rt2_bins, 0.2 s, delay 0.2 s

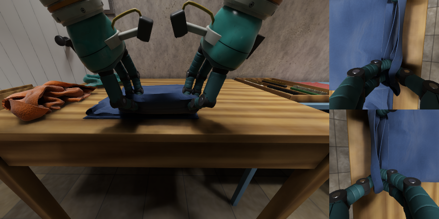R 414 -59 858, 39 24 -89, 92 0 40, 0, tips 0 -20 144, 12 -5 144, -12 -3 145. L 423 67 854, 39 -24 -89, -91 1 -41, 1, tips 0 22 144, 12 6 144, -12 3 146. Base. Head 0 26. Camera 187 0 939, 90 0 -44, 0 -100 0

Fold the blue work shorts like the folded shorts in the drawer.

0 128 128 128 128 128 128 255 128 128 128 128 128 128 128 128 128 128 128 128 128 128 128 255 128 128 128 128 128 128 128 128 128 128 128 128 128 128
